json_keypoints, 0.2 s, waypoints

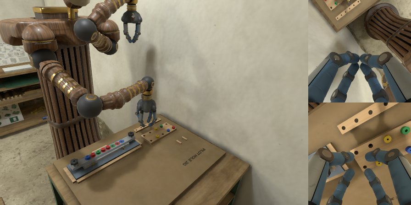R 525 112 139, -1 0 -100, 100 10 -1, 40, tips 0 -30 179, 30 0 179, 0 30 179, -30 0 179. L 289 253 621, 0 0 -100, 0 -100 0, 10, tips 0 14 179, 14 0 178, 0 -15 179, -14 0 178. Base. Camera 1169 -782 867, -49 74 -46, 82 57 4
{"right": {"points": [525.9, 112.9, 259.4, 495.1, 109.5, 139.6, 555.2, 115.4, 139.2], "thumb": [0.0, -30.1, 178.7], "index": [30.2, 0.1, 178.7], "middle": [-0.4, 29.9, 179.2], "ring": [-30.2, -0.2, 178.6]}, "left": {"points": [289.5, 252.4, 741.5, 289.3, 237.8, 621.4, 289.3, 267.7, 621.5], "thumb": [0.0, 14.5, 178.9], "index": [14.4, 0.5, 178.5], "middle": [0.0, -15.0, 178.8], "ring": [-14.5, 0.5, 178.4]}, "base": [0.0, 0.0, 0.000]}

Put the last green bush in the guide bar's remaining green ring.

{"right": {"points": [536.9, 165.3, 259.8, 506.8, 164.3, 139.7, 567.4, 165.5, 139.8], "thumb": [0.0, -29.3, 179.3], "index": [30.0, 0.1, 179.3], "middle": [-0.4, 29.8, 179.3], "ring": [-31.2, -0.2, 178.7]}, "left": {"points": [289.2, 252.8, 741.5, 288.9, 238.0, 621.5, 288.9, 267.8, 621.5], "index": [14.7, 0.4, 178.6], "middle": [0.0, -15.1, 178.8], "ring": [-14.8, 0.4, 178.6]}, "base": [-0.2, -0.1, 0.000]}
